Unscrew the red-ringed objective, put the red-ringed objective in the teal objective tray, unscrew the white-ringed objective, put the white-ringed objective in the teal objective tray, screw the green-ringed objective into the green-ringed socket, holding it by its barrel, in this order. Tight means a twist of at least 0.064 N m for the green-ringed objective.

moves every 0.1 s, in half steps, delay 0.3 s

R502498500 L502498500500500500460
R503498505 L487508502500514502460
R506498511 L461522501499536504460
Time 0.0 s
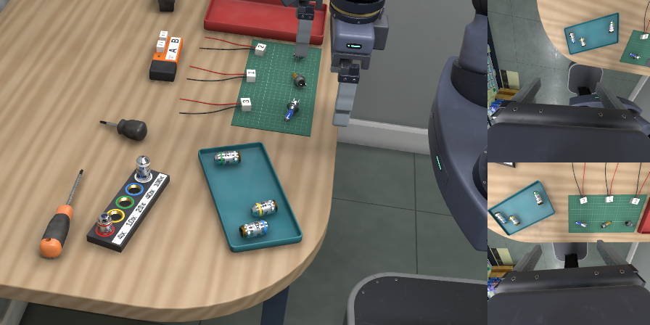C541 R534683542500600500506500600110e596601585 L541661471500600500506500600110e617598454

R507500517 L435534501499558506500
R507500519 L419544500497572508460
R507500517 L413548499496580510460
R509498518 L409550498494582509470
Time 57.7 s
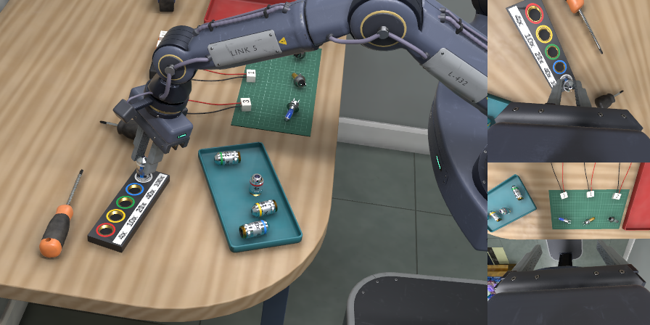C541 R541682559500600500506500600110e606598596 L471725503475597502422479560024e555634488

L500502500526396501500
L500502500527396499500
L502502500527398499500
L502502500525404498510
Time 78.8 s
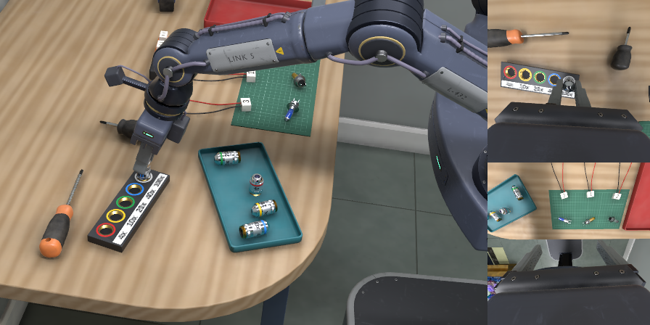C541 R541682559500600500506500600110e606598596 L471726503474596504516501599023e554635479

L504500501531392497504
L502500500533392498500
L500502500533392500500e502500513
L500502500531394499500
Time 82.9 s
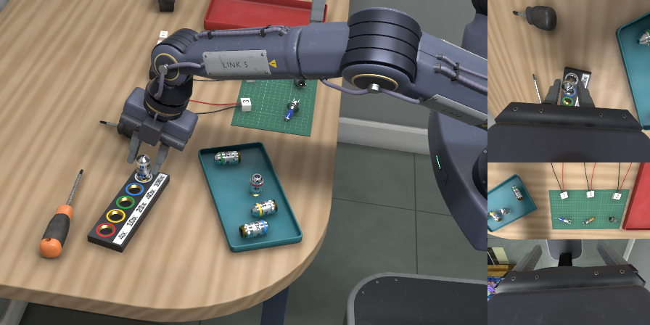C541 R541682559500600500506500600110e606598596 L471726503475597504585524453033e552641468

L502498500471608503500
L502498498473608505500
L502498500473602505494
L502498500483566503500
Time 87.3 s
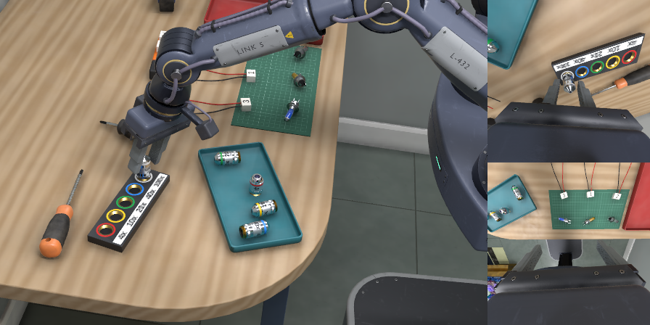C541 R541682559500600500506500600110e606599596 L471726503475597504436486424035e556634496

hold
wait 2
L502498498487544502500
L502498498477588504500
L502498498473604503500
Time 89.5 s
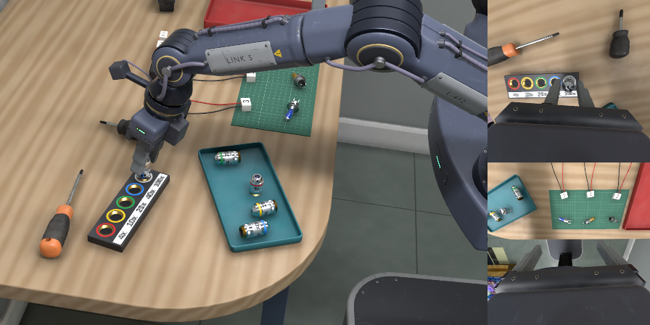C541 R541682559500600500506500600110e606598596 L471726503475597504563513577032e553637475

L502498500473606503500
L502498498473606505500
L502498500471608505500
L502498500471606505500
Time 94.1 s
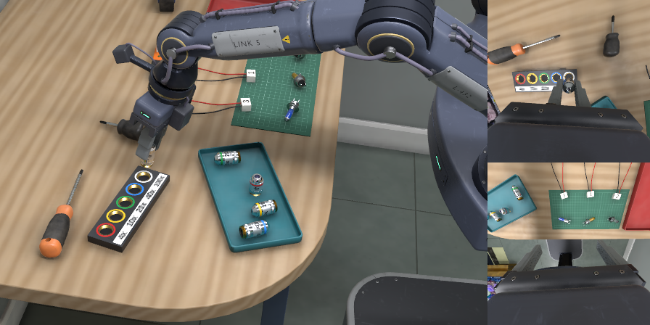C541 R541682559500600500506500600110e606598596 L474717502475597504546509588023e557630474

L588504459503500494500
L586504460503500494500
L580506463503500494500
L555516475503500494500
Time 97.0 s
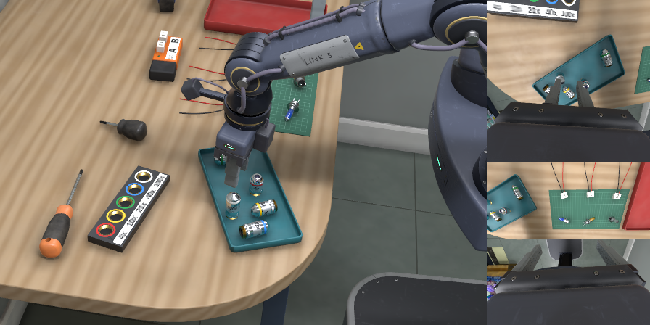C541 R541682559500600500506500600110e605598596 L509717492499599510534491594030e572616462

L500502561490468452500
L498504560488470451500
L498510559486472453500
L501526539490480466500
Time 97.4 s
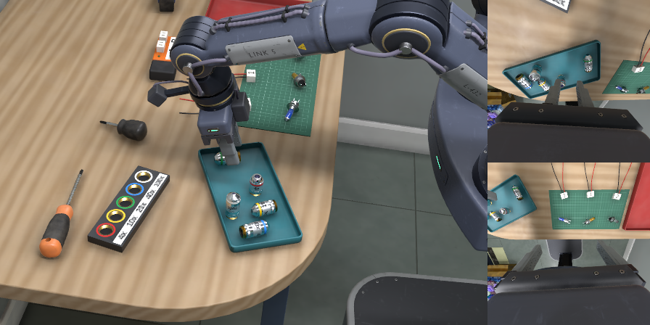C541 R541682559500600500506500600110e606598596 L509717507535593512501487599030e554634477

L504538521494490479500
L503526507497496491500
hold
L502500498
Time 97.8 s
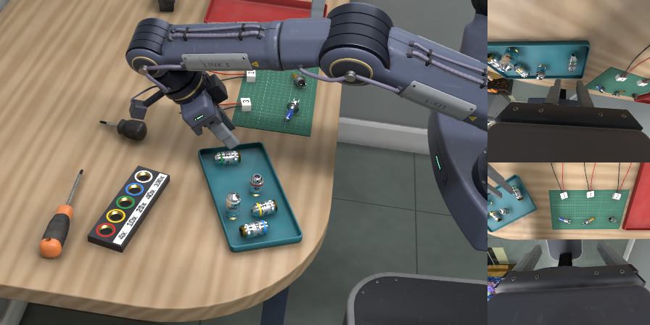C541 R541682559500600500506500600110e606598596 L508721517559580513481498598030e546655488

hold
hold
L500510500500500498500
L500520500
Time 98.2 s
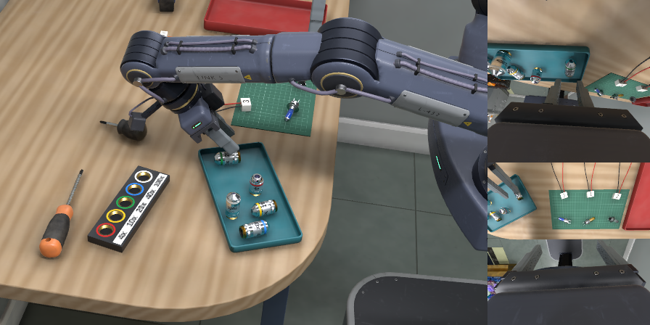C541 R541682559500600500506500600110e606598596 L508724518561578513480499598030e545657489

L502530500498500498500
L502530498498500498500
L502528498
L502520500
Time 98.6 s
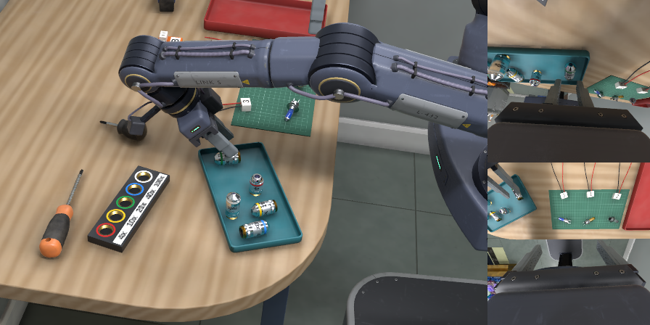C541 R541682559500600500506500600110e606598596 L508727518562578513480499598030e544661490

L504512501500500500500
hold
hold
L502498500500500500493
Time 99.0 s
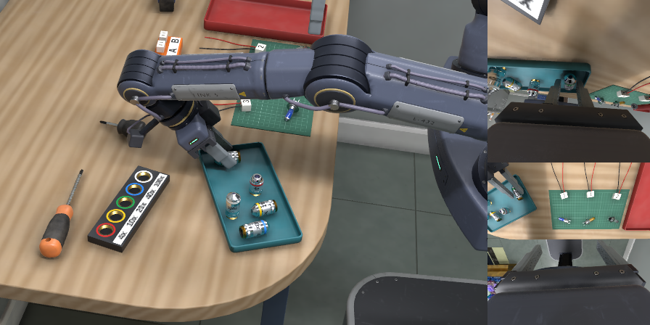C541 R541682559500600500506500600110e606598596 L507732518563577513480500598030e544665490

hold
hold
hold
hold
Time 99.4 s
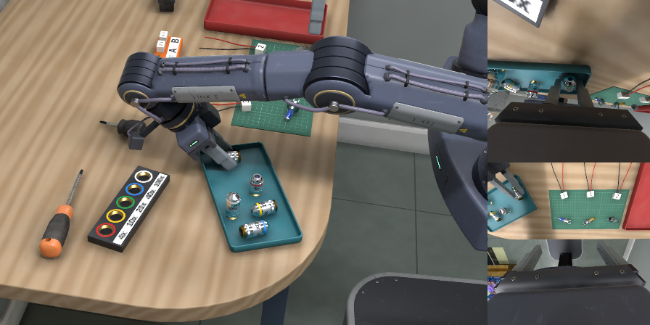C541 R541682559500600500506500600110e606598596 L507733518563577513480500598030e544666491

hold
L502500498500500500493
hold
L504500499500500500493
hold
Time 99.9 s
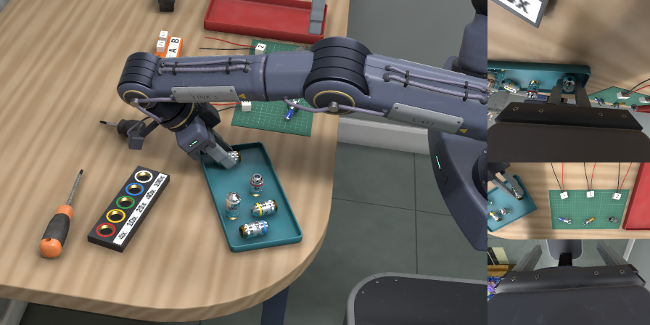C541 R541682559500600500506500600110e606598596 L507733518563577513480500598023e544666491

hold
hold
L502474500500500502500
L500448498499498506500
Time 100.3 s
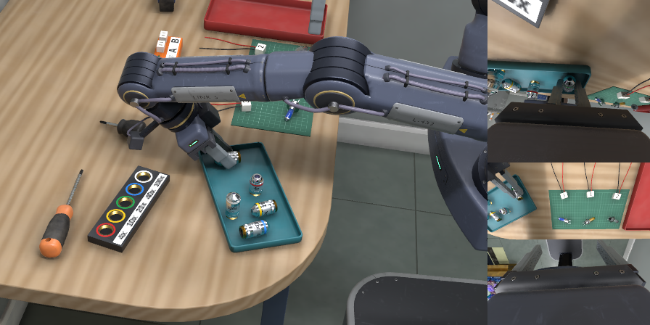C541 R541682559500600500506500600110e606598596 L507733518563577513480500598022e544666490

L493430493495496515500
L483430483489496527500
L468450474482494535500
L459478468475492540500
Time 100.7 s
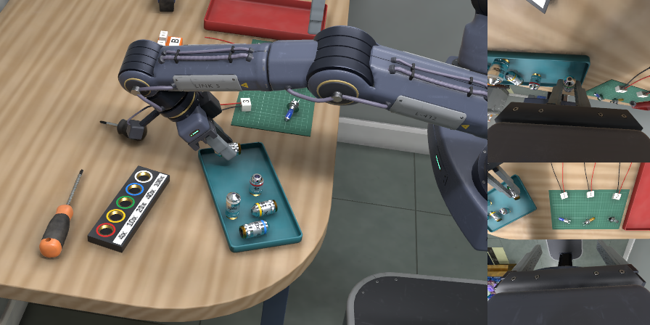C541 R541682559500600500506500600110e606598596 L507724517558580512478501598022e545656489

L454494463472490544500
L450496463473490548500
L452496463476490547500e526452503
L450496461473488548500e525456506
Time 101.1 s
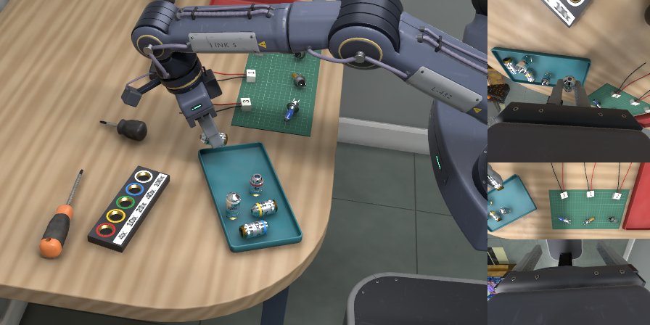C541 R541682559500600500506500600110e606598596 L498718511532595500471510595022e551640488

L452496461475488548500e524462514
L452494463477490549500
L452494463477490549500
L450492463479488551500
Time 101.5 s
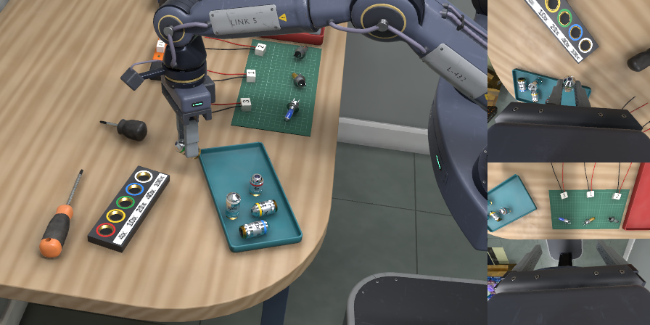C541 R541682559500600500506500600110e605598596 L487717502498599483459515590022e557630490

L452492463481490550500
L454492463481490550500
L453498465481490550500
L455506468483492550500
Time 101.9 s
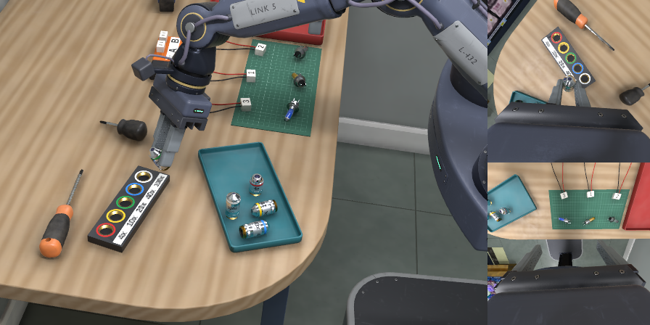C541 R541682559500600500506500600110e606598596 L476716494466588467447511584022e562625497

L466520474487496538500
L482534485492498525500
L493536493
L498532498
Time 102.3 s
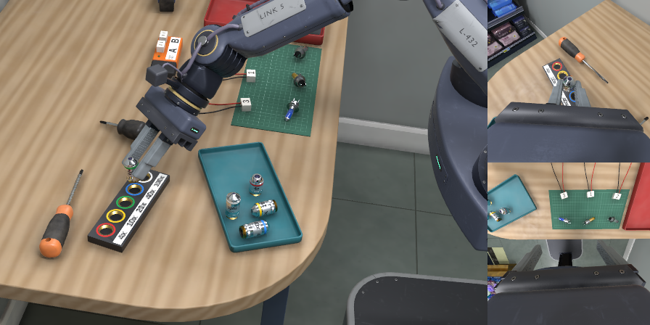C541 R541682559500600500506500600110e606598596 L466718488442568456441501580022e564631513

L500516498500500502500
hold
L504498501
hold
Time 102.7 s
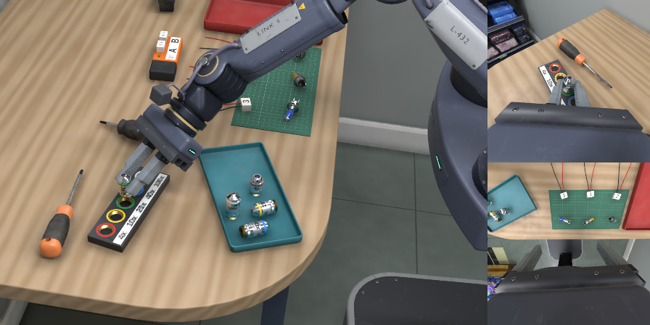C541 R541682559500600500506500600110e606598596 L465725487438564454440500580022e562638519

L502498498498498502500
L502502498492498509500
L502502500487500516500
L502498502489502514500
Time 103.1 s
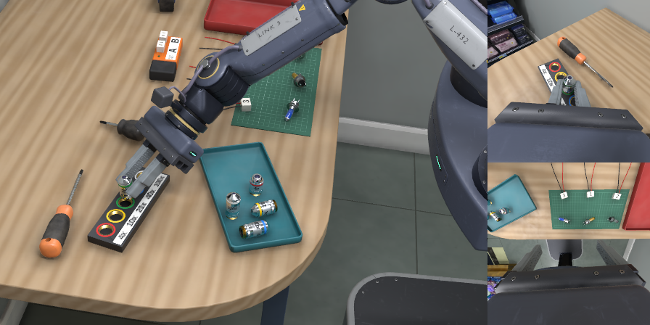C541 R541682559500600500506500600110e606598596 L465725487438564454440499580022e563638519

hold
hold
hold
L502504498498498500500
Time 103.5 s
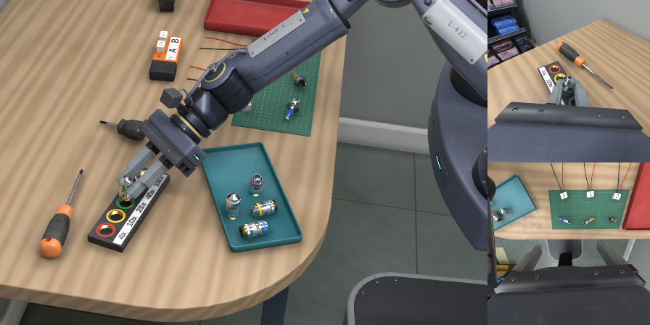C541 R541682559500600500506500600110e606598596 L465725487433555450440500580022e565645529

L503510496
L503512496
L502508498
L502506500
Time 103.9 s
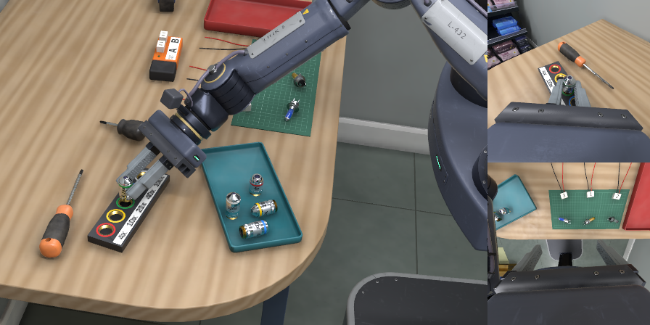C541 R541682559500600500506500600110e606598596 L465726487433555449440500580022e565645530

L500504500500504500500
L500504498500514500500
L500504498500526500500
L500504498500532500500
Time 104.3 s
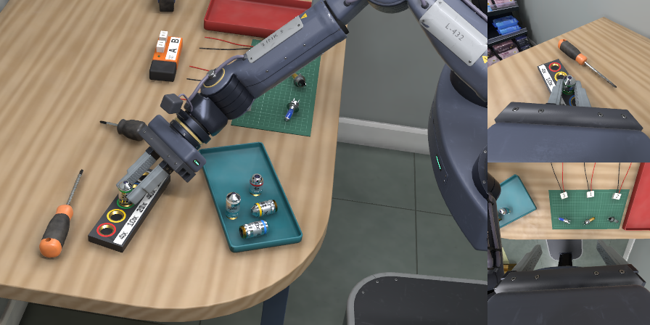C541 R541682559500600500506500600110e606598596 L465728487433555450440501580023e565648531

L502504498500532500500
L502504498500530498500
L502504498500528498500e511572530
L502502498498518500500
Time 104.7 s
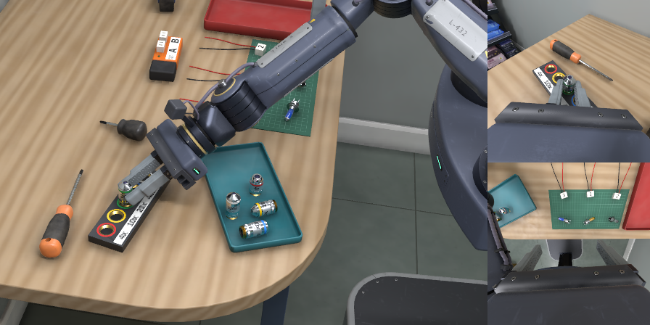C541 R541682559500600500506500600110e605598596 L465728487423554466459500591022e569656539

hold
hold
L502502498500500500520
hold
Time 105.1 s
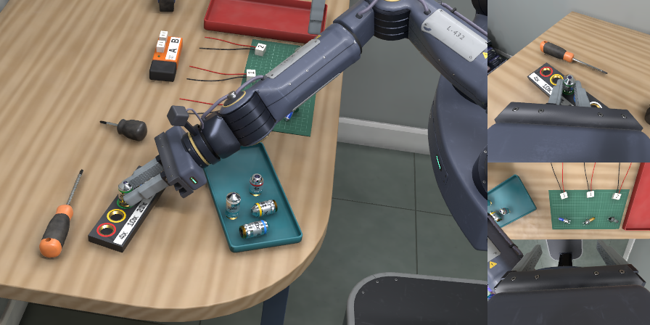C541 R541682559500600500506500600110e605598596 L465728487419554477472500596022e571666544

hold
hold
hold
hold
hold
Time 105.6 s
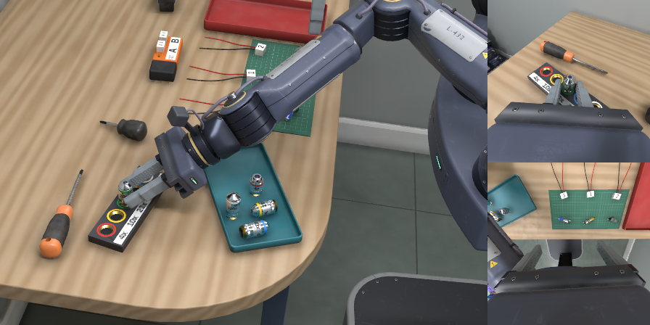C541 R541682559500600500506500600110e605598596 L465728487420555476472500596042e571667544

Le490474486
Le486456477
Le484454473
L502500498e486458473
Le487460471
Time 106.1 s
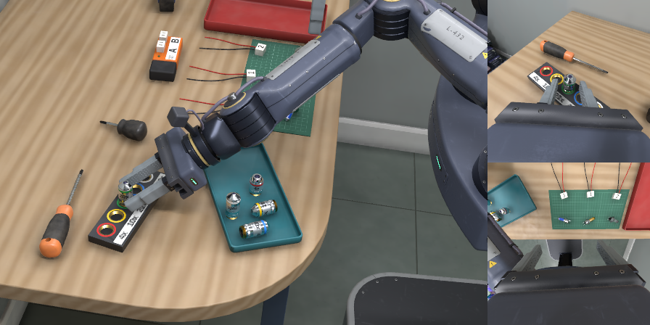C541 R541682559500600500506500600110e606598596 L465728487419554477472500596042e570662542

Le488464474
Le490470476
Le490474476
L500500498505498495500
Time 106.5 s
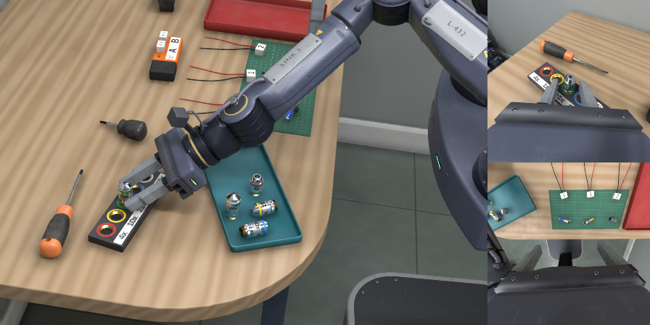C541 R541682559500600500506500600110e606598596 L465729487419554476472500596042e567653536

L500500498515494482500
L502500498525492472500
L500496498531488465500
L498492500535482463500e470442322
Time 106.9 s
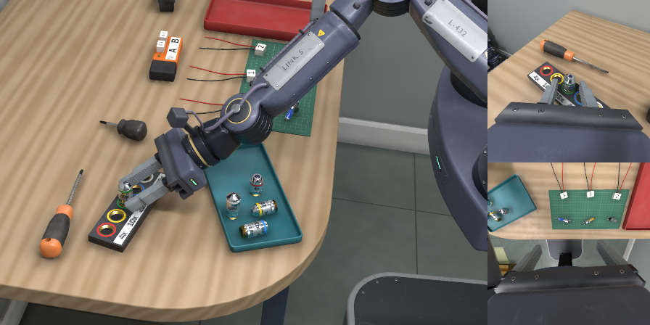C541 R541682559500600500506500600110e606599596 L465729487422558477471498596042e564643527

L498486500542470467500
L504490503548458470500
L504492501549442474500
L504496501550428480500
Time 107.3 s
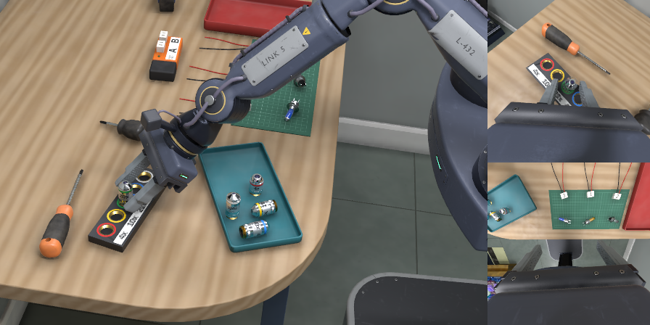C541 R541682559500600500506500600110e606598596 L464728486441580485457485589042e558630493

L504500503545420486500
L502498502542414489500
L502498502540410493500
L502496500535408496500
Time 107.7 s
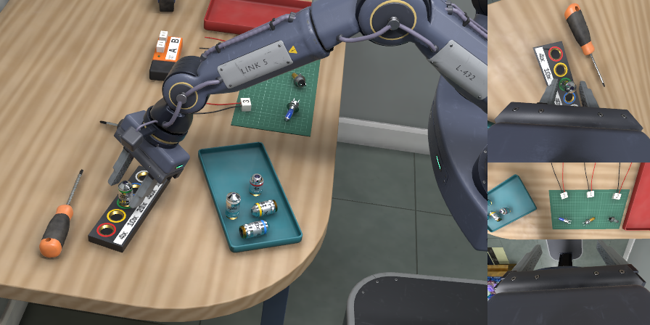C541 R541682559500600500506500600110e606598596 L465727487459591494424470558042e556632485

L504498501533408496500
L502498500533410496500
L502498498531408495500
L502498498529410495494
